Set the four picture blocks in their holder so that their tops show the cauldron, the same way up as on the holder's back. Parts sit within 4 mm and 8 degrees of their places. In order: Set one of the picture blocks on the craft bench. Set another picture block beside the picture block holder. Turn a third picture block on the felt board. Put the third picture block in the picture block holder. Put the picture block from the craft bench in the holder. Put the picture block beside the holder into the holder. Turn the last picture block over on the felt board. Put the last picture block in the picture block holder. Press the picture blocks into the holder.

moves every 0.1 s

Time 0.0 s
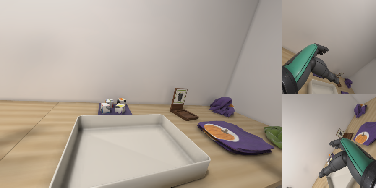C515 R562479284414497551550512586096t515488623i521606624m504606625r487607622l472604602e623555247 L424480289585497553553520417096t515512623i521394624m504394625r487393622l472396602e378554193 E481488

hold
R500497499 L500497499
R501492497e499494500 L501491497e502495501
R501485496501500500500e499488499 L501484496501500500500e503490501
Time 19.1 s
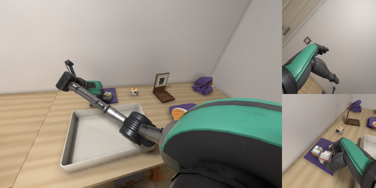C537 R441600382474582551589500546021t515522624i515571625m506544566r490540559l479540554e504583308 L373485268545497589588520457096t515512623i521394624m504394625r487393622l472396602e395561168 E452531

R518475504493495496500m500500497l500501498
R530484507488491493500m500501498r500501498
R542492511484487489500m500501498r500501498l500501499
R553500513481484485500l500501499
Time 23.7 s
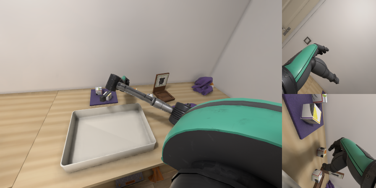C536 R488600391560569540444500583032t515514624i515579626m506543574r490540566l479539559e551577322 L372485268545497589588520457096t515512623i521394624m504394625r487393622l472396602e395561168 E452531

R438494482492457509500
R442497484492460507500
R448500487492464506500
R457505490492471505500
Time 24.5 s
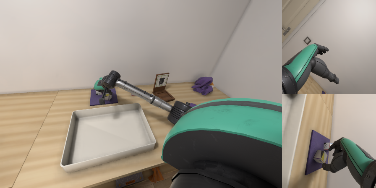C536 R457603384516582555404500528032t515514624i515579626m506543574r490540566l479539559e550576323 L372485268545497589588520457096t515512623i521394624m504394625r487393622l472396602e395561168 E452531

hold
R500500500
hold
hold
R501504502500499500500
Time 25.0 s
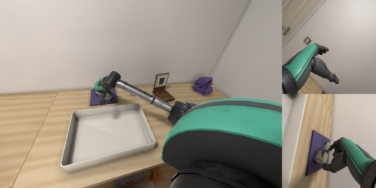C536 R457604384516582555404500527032t515514624i515579626m506543574r490540566l479539559e550577323 L372485268545497589588520457096t515512623i521394624m504394625r487393622l472396602e395561168 E452531

R501508504
R501513505500498500500
R501515504t500503500i500497500
R501514503t500509500i500491500
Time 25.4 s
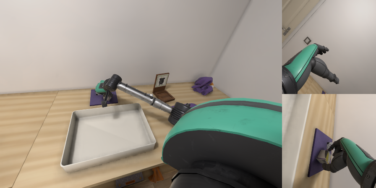C536 R457609386515582555403500526030t515516624i515578626m506543574r490540566l479539559e550577322 L372485268545497589588520457096t515512623i521394624m504394625r487393622l472396602e395561168 E452531

R500510501t500503500i500497500
R500505500t500510498i501490498m500500498r500500498l500501499
Rt500503500i500495500m499500500r499500500l500501500
Rt500499500i500499500
Rt501507499i501491499m500500499r500500499
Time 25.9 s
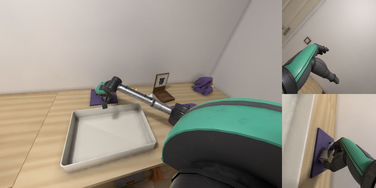C536 R457611386515582556403500525023t515520624i515573626m506543574r489540566l478540559e550578322 L372485268545497589588520457096t515512623i521394624m504394625r487393622l472396602e395561168 E452531

Rt502517497i503483496m501500497r501500497l500500497
R500499501499502500500t502520496i503481495l501500497
R499497501500507500500t502517496i502484496m500500497r500500497
R498495501500515500500t501517496i501483496m500500497r500500497l501501498
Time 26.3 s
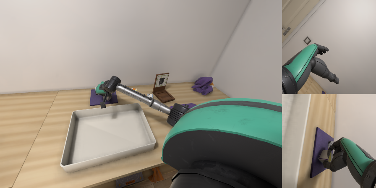C536 R457611387517582554404500529020t515522624i516571625m507543571r490540562l479540556e549578322 L372485268545497589588520457096t515512623i521394624m504394625r487393622l472396602e395561168 E452531

R496492501501523500500t501516496i501484496m500500497l501500498
R495489503501533500500t501515497i501485497m500500497r500500497l500500498
R495487504501541500500t501514497m500500497l500500498
R495487505501544500500i502486497m500500497r500501497l500500498
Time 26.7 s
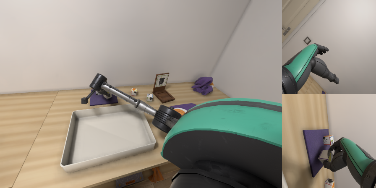C536 R456607388541582540430500572021t515522624i515571626m507543566r490540559l479540554e534582321 L372485268545497589588520457096t515512623i521394624m504394625r487393622l472396602e395561168 E452531

R495490505501543499500m500500497l500501498
R496495504501536499500
R497500502501528499500t501513498m500501498r499501499l500501499
R499504502501518499500l500501499
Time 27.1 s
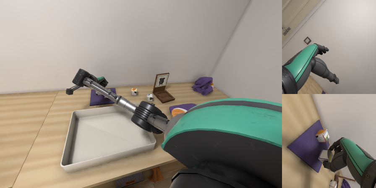C536 R456606388555581517470500595021t515521624i516571626m507544563r490541557l478541552e513577319 L372485268545497589588520457096t515512623i521394624m504394625r487393622l472396602e395561168 E452531

R499507501501510499500i501486497m500502499r499501499
R500507500t501514497i501487497r500501499
hold
hold
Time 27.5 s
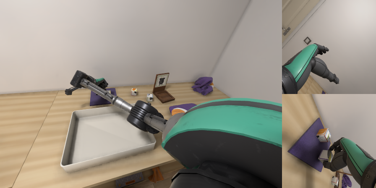C536 R455608388557581515475499597022t515522624i515571625m507546563r490542556l478542551e509576318 L372485268545497589588520457096t515512623i521394624m504394625r487393622l472396602e395561168 E452531

hold
hold
R502498499500496500500
R504496498500490500500
R509494497500482500500
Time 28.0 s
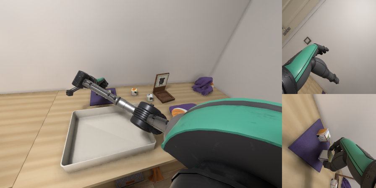C536 R456607388555581520467499594022t515522624i515571625m507546563r490542556l478542551e512577318 L372485268545497589588520457096t515512623i521394624m504394625r487393622l472396602e395561168 E452531

R513492495500476499500e546511508
R516493494500470499500
R516496493500466499500
R514501494500469499500
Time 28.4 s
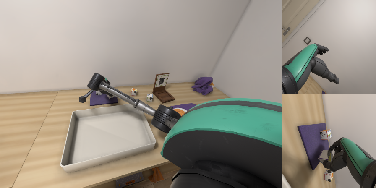C536 R462605386543580542431499572022t515522624i515571625m507546563r490542556l478542551e533581321 L372485268545497589588520457096t515512623i521394624m504394625r487393622l472396602e395561168 E452531

R511504495500475499500
R507507498500483500500
R503508499500490500500
hold
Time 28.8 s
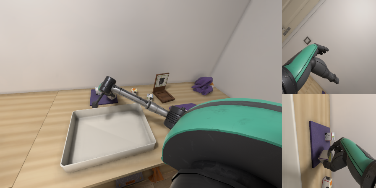C536 R464607386533580551417500556022t515522624i515571625m507546563r490542556l478542551e546581320 L372485268545497589588520457096t515512623i521394624m504394625r487393622l472396602e395561168 E452531

hold
R501500500500500500500
hold
hold
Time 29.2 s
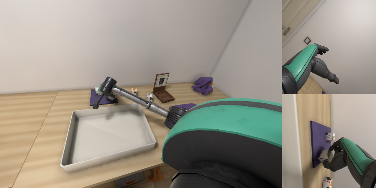C536 R464608386533580551417500555022t515522624i515571625m507546563r490542556l478542551e547581320 L372485268545497589588520457096t515512623i521394624m504394625r487393622l472396602e395561168 E452531

R500502501499500500500
R500504501
R500507501
R500508500t501510498i501490498r500501500
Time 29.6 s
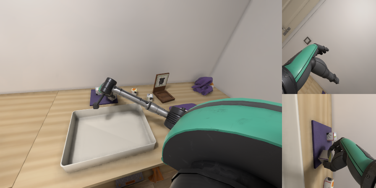C536 R464609386533580550417500555022t515522624i515571625m507546563r490542556l478542551e547581320 L372485268545497589588520457096t515512623i521394624m504394625r487393622l472396602e395561168 E452531

R500507500t500503499i500497499
Rt500499500i500501500r500499500
R500501500t500499500i500501500r500499500
Rt500498500i500502500
Rt500498500i500502500
Rt500496500i500504500
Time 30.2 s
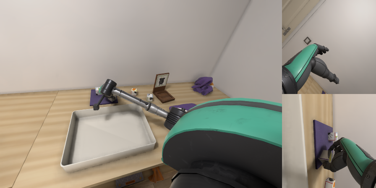C536 R464611386533580550417500555027t515518624i515574625m507546563r490542556l478542551e546582320 L372485268545497589588520457096t515512623i521394624m504394625r487393622l472396602e395561168 E452531

Rt500498500i500503500m500499503r500499502l500499502
R500498500499500500500m500498507r500499504l501498503
R500495500m500498507l501498505
R501490501496500502500m500499507r500499506l500499504
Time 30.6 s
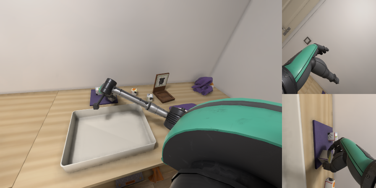C536 R464610386533581549417501555028t515517624i515577625m507543570r490541560l479540555e546582320 L372485268545497589588520457096t515512623i521394624m504394625r487393622l472396602e395561168 E452531

R502486502492500505500m500500505
R504482505485500510500t500498500i500502500r500500504l500500502
R506481508478501514500r500500502
R508481510471501519500t500498500r500500502l501500502
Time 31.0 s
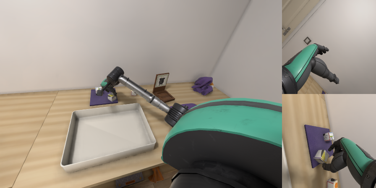C536 R465604388520594528417501556031t515515624i515579625m507543574r490540565l478539558e547579322 L372485268545497589588520457096t515512623i521394624m504394625r487393622l472396602e395561168 E452531

R508483511466501523500m500500501
R509487512464501525500
R508494512463501525500l500500501
R507500510466500523500
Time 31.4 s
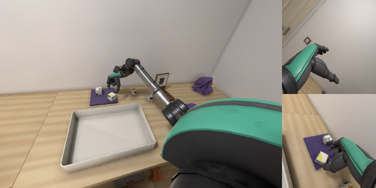C536 R467600391486597479417500557031t515515624i515579625m507543574r490540566l479539559e544576324 L372485268545497589588520457096t515512623i521394624m504394625r487393622l472396602e395561168 E452531

R505505508472500519500
R504508505479501514500
R502509503486501510500
R501507501492500506500
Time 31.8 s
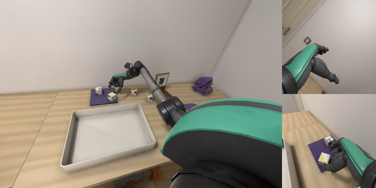C536 R467603391468583454418500557032t515515624i515579625m507543574r490540566l479539560e538574326 L372485268545497589588520457096t515512623i521394624m504394625r487393622l472396602e395561168 E452531

R501504500
R501501500499500500500
hold
hold
R499503499
